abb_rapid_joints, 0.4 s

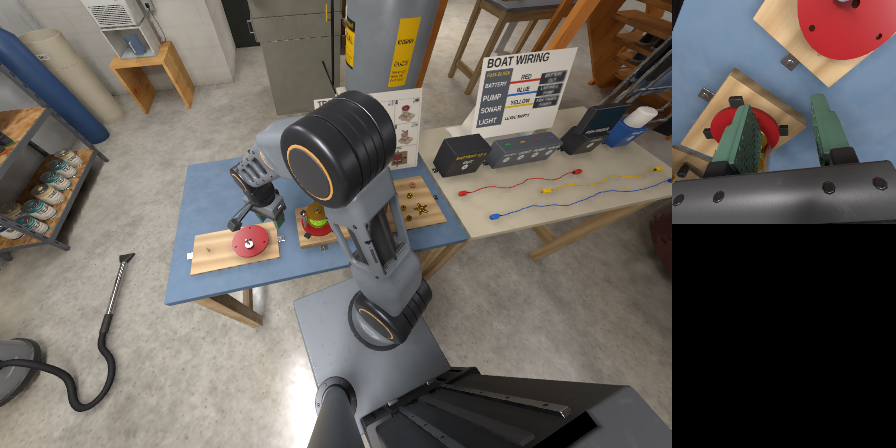R joints -27 20 115 0 45 74, 423 181 968, 0 -1 -100, 73 68 -1, 46. Torso joints 522. Base. Head -22 58. Camera 4 141 1536, 49 -20 -85, -37 -93 0
MoveAbsJ [-26.7,20.3,114.6,-0.3,45.4,74.2], vmax, fine, tool0;
g_MoveTo 45.5;
Set_torso [522.5];
Set_base [0.0,0.0,0.0];
Set_head [-22.0,58.0];

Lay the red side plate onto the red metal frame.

MoveAbsJ [-36.5,32.5,103.0,0.2,44.5,50.1], vmax, fine, tool0;
Set_base [-0.1,0.0,0.0];
